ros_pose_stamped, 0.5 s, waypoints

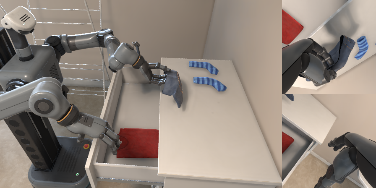R 498 -431 362, 0 0 -100, 100 0 0, 96, tips 17 -13 122, 29 106 123, 6 107 125, -18 107 121. L 724 -15 338, 100 -1 -2, 2 2 100, 16, tips 18 -31 123, 25 -63 125, 6 -63 124, -14 -61 121. Camera 673 -822 931, -7 74 -67, 100 9 -1
right_pose: {position: {x: 0.4984, y: -0.4313, z: 0.3623}, orientation: {x: 0.707, y: 0.708, z: -0.001, w: 0.000}}
right_gripper: {position: 0.0960}
right_thumb: {thumb_x: 0.0169, thumb_y: -0.0127, thumb_z: 0.1219}
right_index: {index_x: 0.0291, index_y: 0.1060, index_z: 0.1235}
right_middle: {middle_x: 0.0056, middle_y: 0.1070, middle_z: 0.1246}
right_ring: {ring_x: -0.0180, ring_y: 0.1068, ring_z: 0.1211}
left_pose: {position: {x: 0.7236, y: -0.0147, z: 0.3377}, orientation: {x: 0.504, y: 0.508, z: 0.487, w: 0.500}}
left_gripper: {position: 0.0160}
left_thumb: {thumb_x: 0.0180, thumb_y: -0.0305, thumb_z: 0.1227}
left_index: {index_x: 0.0250, index_y: -0.0634, index_z: 0.1245}
left_middle: {middle_x: 0.0056, middle_y: -0.0626, middle_z: 0.1245}
left_ring: {ring_x: -0.0138, ring_y: -0.0605, ring_z: 0.1211}

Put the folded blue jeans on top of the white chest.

right_pose: {position: {x: 0.4982, y: -0.4311, z: 0.3625}, orientation: {x: 0.706, y: 0.708, z: 0.000, w: 0.000}}
left_pose: {position: {x: 0.8178, y: -0.0732, z: 0.3291}, orientation: {x: 0.476, y: 0.482, z: 0.513, w: 0.526}}
left_gripper: {position: 0.0015}
left_thumb: {thumb_x: 0.0218, thumb_y: -0.0597, thumb_z: 0.1106}
left_index: {index_x: 0.0230, index_y: -0.0446, index_z: 0.1177}
left_middle: {middle_x: 0.0056, middle_y: -0.0530, middle_z: 0.1206}
left_ring: {ring_x: -0.0138, ring_y: -0.0553, ring_z: 0.1192}
